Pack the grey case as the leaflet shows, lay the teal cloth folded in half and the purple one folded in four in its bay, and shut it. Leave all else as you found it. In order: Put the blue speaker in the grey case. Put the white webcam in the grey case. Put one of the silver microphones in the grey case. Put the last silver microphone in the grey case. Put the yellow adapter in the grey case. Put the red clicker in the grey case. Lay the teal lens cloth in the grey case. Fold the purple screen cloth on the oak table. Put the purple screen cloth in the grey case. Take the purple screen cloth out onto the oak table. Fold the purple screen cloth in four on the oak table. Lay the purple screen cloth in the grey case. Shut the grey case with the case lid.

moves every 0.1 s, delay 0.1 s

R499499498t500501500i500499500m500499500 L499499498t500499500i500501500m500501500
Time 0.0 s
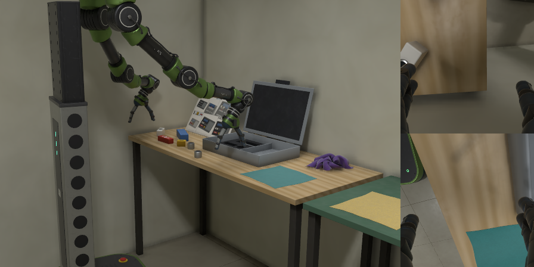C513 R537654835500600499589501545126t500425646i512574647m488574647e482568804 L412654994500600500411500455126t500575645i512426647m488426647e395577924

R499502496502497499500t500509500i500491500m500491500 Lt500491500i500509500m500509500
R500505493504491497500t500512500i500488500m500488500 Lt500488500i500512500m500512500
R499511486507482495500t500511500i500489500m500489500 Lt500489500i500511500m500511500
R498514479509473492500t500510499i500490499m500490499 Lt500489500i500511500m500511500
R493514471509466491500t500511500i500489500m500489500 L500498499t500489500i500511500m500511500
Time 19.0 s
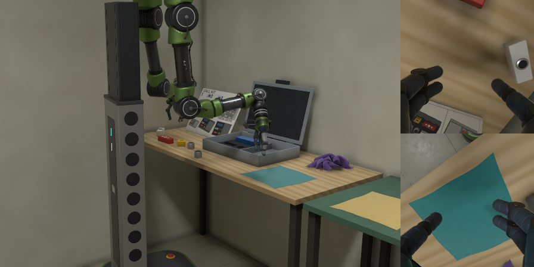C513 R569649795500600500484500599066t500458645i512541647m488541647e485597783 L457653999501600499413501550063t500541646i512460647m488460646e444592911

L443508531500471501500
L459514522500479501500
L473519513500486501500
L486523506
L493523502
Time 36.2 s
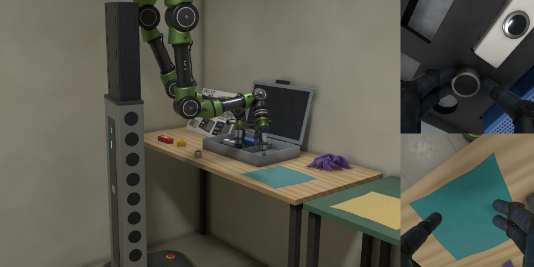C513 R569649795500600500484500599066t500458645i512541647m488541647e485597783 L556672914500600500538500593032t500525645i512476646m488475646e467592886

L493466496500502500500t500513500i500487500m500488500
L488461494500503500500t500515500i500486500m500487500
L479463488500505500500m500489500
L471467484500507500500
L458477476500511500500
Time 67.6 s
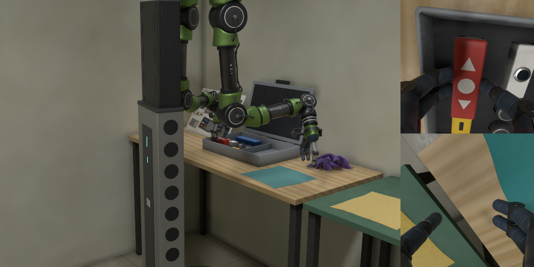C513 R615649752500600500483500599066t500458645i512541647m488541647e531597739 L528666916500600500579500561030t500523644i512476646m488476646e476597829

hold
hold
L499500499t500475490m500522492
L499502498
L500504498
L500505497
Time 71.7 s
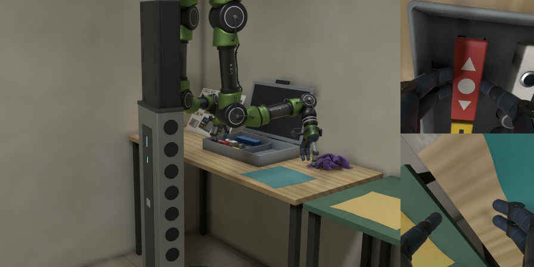C513 R615649752500600500483500599066t500458645i512541647m488541647e531597739 L528669916500600500579500561029t500523644i512476646m488476646e476597829

L499506499
L499507499
L500507499
L500506499
L500506499
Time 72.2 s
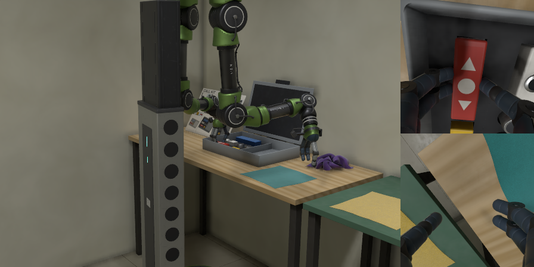C513 R615649752500600500483500599066t500458645i512541647m488541647e531597739 L528671916500600500579500561029t500523644i512476646m488476646e476597830

L499506499
L499505500
L499504500
hold
hold
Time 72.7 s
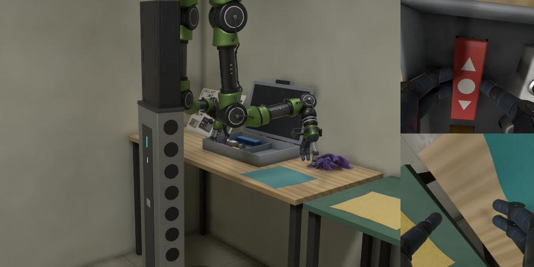C513 R615649752500600500483500599066t500458645i512541647m488541647e531597739 L528673916500600500579500561029t500523644i512476646m488476646e476597830

hold
Rt500508500i500492500m500492500 L499503499t500488496i500512496m500511497
Rt500512500i500488500m500488500 L499502499t500501500i500501500m500501500
Rt500512500i500488500m500488500 L499500499t500502500i500499500m500499500
Rt500503500i500498500m500498500 L499498499t500502500i500497500m500497500
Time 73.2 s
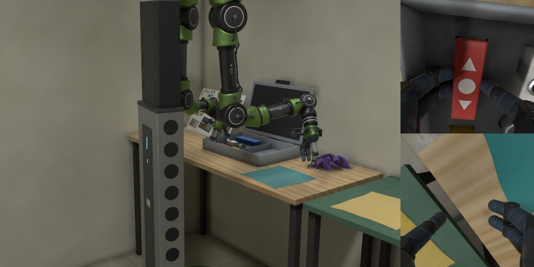C513 R615649752500600500483500599047t500468646i512532647m488532647e531597739 L528673916500600500579500561033t500525645i512476646m488475646e476597830

Rt500511497i500491498m500491498 L499488499t500502500i500496500m500496500
Rt500502500i500498500m500498500 L500476497t500506500i500494500m500494500
Rt500512497i500490498m500490498 L502464494500502500500i500495501m500496501
Rt500499501i500499501m500499501 L506458488500505500500t500505501m500497501
Rt500506499i500495499m500495499 L513459479500508500500
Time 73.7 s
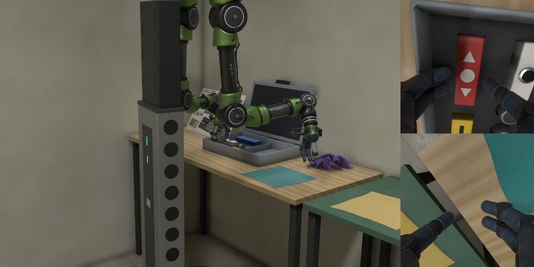C513 R615649752500600500483500599030t500477644i512524646m488524646e531597739 L529663914500600500580500560045t500531645i512469646m488469646e475597828

Rt500496502i500502501m500502501 L520465468500512500500
L528475456500517500500
L534484446499520500500
L538491439499523500500
L541494436499524500500
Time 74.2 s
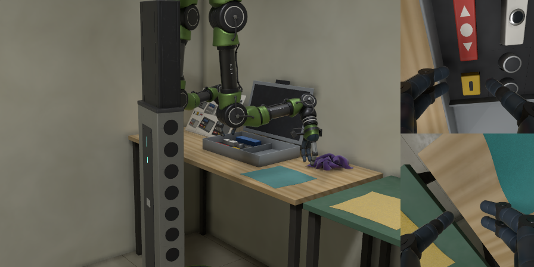C513 R615649752500600500483500599035t500474646i512525646m488525646e531597739 L541653897499600501592500540047t500533646i512469647m488469647e468596824

L542496434499525499500
L543496434499526499500
L542497433499526499500
L543497433499526499500
L543497433499526499500
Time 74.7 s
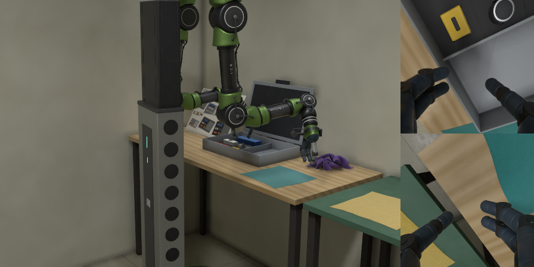C513 R615649752500600500483500599035t500473646i512525646m488525646e531597739 L559652870499600501600501504047t500533646i512469647m488469647e464596829

L543497433499525500500
L543497433499525500500
L543496433499525500500
L543496434499525499500
L540496436498524499500
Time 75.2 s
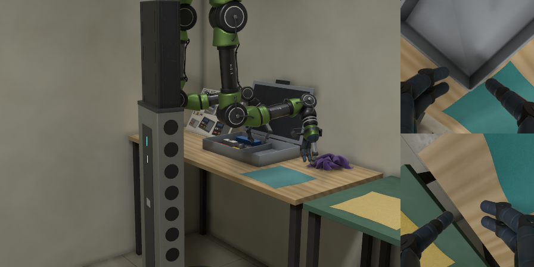C513 R615649752500600500483500599035t500473646i512525646m488525646e531597739 L576650843499600501595501469047t500533646i512469647m488469647e474597836

L534497447498521499500
L525497460499516500500
L515498476
L507499488
hold
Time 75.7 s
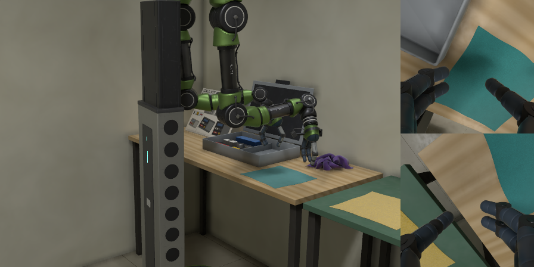C513 R615649752500600500483500599035t500473646i512525646m488525646e531597739 L586650827499600501587501450047t500533646i512469647m488469647e485597837

L500499499499501499500
hold
hold
hold
hold
hold
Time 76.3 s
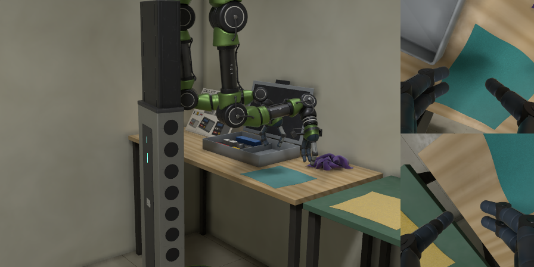C513 R615649752500600500483500599035t500473646i512525646m488525646e531597739 L587650827500600500586500449047t500533646i512469647m488469647e485597837

R499499501
hold
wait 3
R498499500 B502504492
B507509477
B512515461
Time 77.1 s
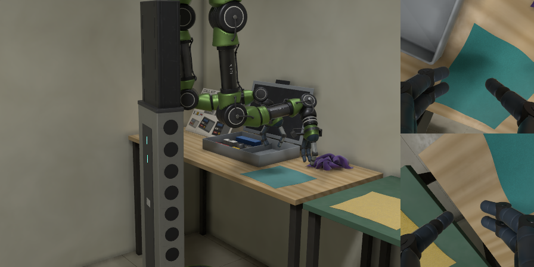C513 R614649750500600500486500599035t500473646i512525646m488525646e530597740 L588649825500600500585500447047t500533646i512469647m488469647e487597839

B516520448
B519524438
B521526432
B521527431
B520526434
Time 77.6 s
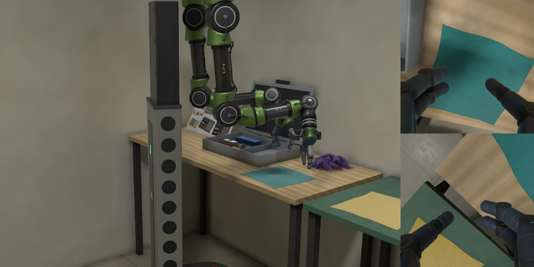C513 R609649737500600500509500600035t500473646i512525646m488525646e525597746 L601650816500600500570500429047t500533646i512469647m488469647e506597853

B518522441
B515518452
B510513466
B505507482
hold
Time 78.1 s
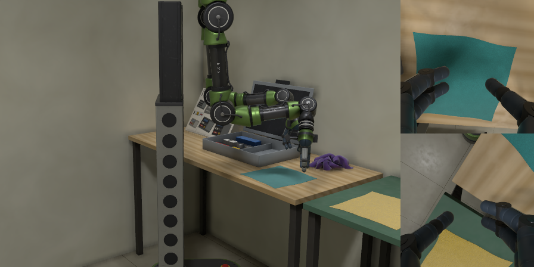C513 R604649729500600500525500597035t500473646i512525646m488525646e522597751 L609650808500600500558500419047t500533646i512469647m488469647e520597859

hold
hold
R500500500
hold
hold
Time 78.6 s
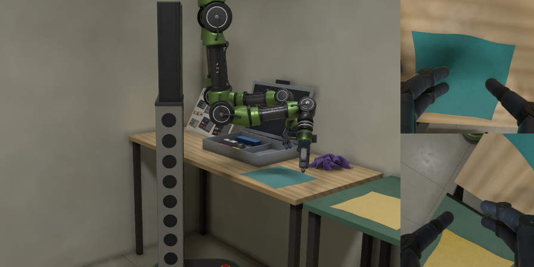C513 R604649729500600500525500597035t500473646i512525646m488525646e522597750 L609650808500600500558500419047t500533646i512469647m488469647e520597859

hold
hold
hold
R496499505500508499500 L506499492500501500500t500495500i500505500m500505500
R494499511501517497500 L516499483500502500500
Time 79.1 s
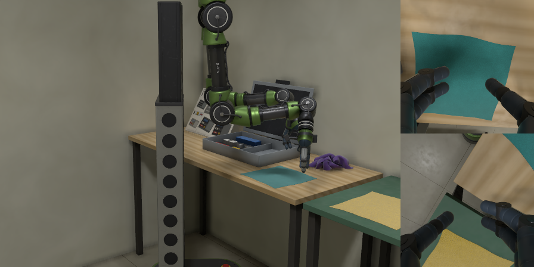C513 R604649729500600500526500596035t500473646i512525646m488525646e522597751 L609650808500600500558500418045t500532646i512469647m488469647e521597859

R490500520502527489500 L528498471500504500500t500499500i500501500m500501500
R485500527504534480500 L535499463500505500500t500493498i500506499m500505499
R481500532508542473500 L534498463500505500500t500499500i500501500m500501500
R479499534512548471500 L527497470500504499500t500493498i500505499m500505499
R481499530515547476500 L515497482t500501500i500499500m500500501
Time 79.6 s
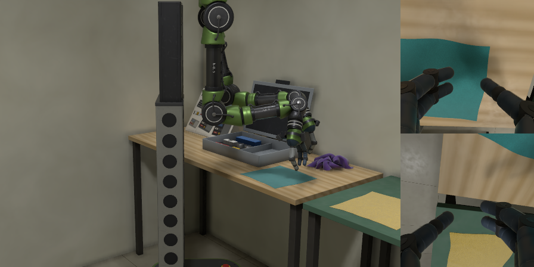C513 R599649740528596501566480572035t500473646i512526646m488526646e509597751 L622649795500600501553501415034t500526645i512475646m488474646e536594850

R484499525516543483500 L507498492
R487499521516538487500 Lt500503501
R489499520516536490500 Lm500499500
R490500519517536494500
R490499519518536497500
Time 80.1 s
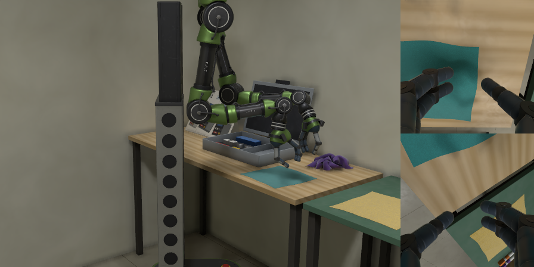C513 R594649749547588499587454520035t500473646i512526646m488526646e497595750 L624649792500600500552500415036t500527645i512474646m488474647e538594849

R490499518518536500500
R490499519518537502500
R489499525519544507500
R487499530521550513500
R485499534518550519500
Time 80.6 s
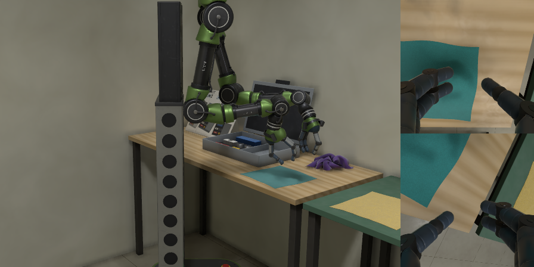C513 R590649758541591495581461457035t500473646i512526646m488526646e495595750 L624649792501600500552500415036t500527645i512474646m488474647e538594849

R485499534514546520500
R487499529510537515500
R489499521507528507500
R493499512504518502500
hold
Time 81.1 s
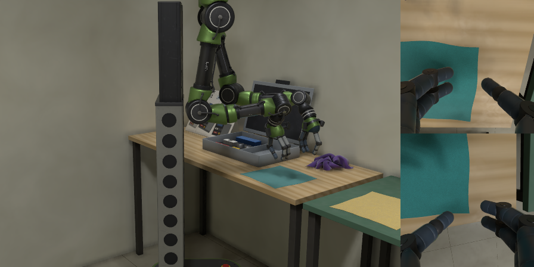C513 R585649768521597493553482417035t500473646i512526646m488526646e497595749 L624649792500600500552500415036t500527645i512474646m488474647e538594849

hold
hold
hold
hold
R499499501
